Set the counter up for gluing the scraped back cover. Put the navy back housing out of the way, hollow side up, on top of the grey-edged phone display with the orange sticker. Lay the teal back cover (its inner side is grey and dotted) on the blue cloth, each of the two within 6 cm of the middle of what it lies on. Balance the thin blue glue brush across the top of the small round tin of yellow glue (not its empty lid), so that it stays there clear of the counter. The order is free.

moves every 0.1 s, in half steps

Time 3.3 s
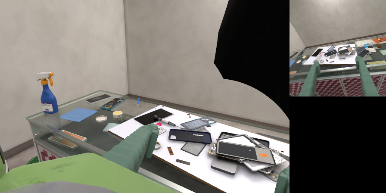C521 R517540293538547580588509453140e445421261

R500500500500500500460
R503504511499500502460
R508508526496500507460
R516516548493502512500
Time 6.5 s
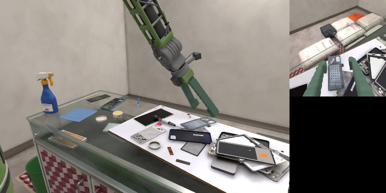C521 R562584425554580525547496412088e463447368

R504498500
hold
hold
R502502501
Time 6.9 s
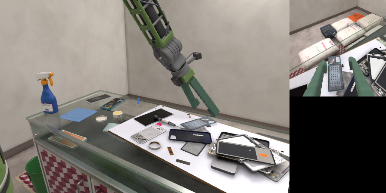C521 R563584425555580526547496412088e463447368

R503512499
R504524498
R508540498499502502500
R508550498
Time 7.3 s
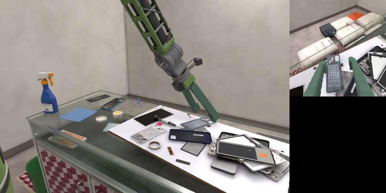C521 R564591425554580525547496412088e465451369

R507548500
R506538501
R503528502500500500500
R502518501
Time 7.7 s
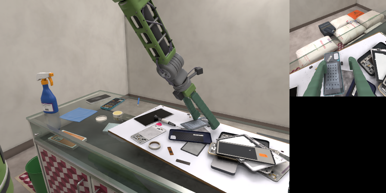C521 R565599425554581525546496412088e467459370

R500510500
R500506500
hold
hold
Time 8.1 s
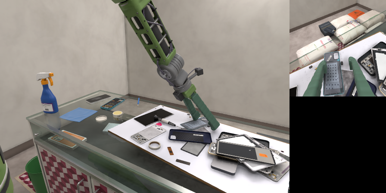C521 R565599425554581525547497412088e467460370

R508504507
R515502511499500497500
R520502514
R520502517499502497500
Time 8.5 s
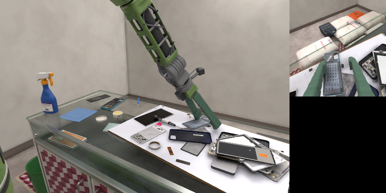C521 R568599427555580526547496412088e468462370

R524502519500502496500
R526504520500500496500
R528504519
R528502519500500496500
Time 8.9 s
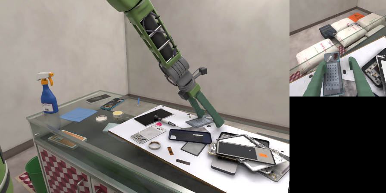C521 R572599430556578526546496412088e468466371

R520492514
R514484512
R517484519501500498500
R520494525504500498500
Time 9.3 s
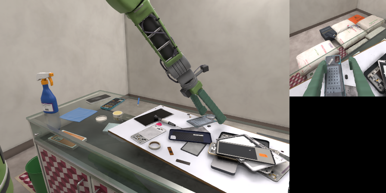C521 R576597434558577527546496411088e468468372

R526500531504500498500
R529500533504500498500
R528498532505500499500
R523500527505500499500
